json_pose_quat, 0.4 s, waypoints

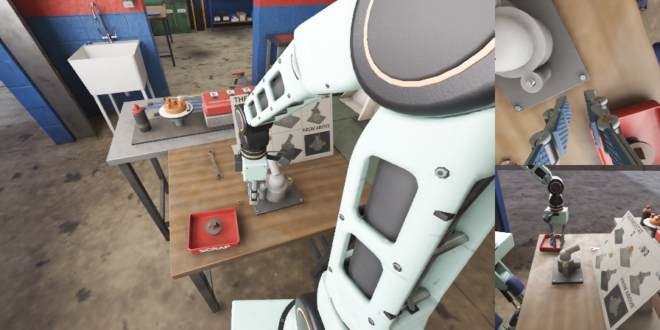R 377 109 948, 0 -2 -100, -100 -8 0, 21. Base. Camera 1 134 1459, 71 -1 -71, -2 -100 0
{"arm": {"position": [0.377, 0.109, 0.948], "rotation": [0.005, 0.734, -0.679, 0.006], "gripper": 0.021}, "base": [0.000, 0.000, 0.000]}

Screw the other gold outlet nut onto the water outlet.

{"arm": {"position": [0.406, 0.159, 0.926], "rotation": [0.002, 0.829, -0.559, 0.003], "gripper": 0.022}}
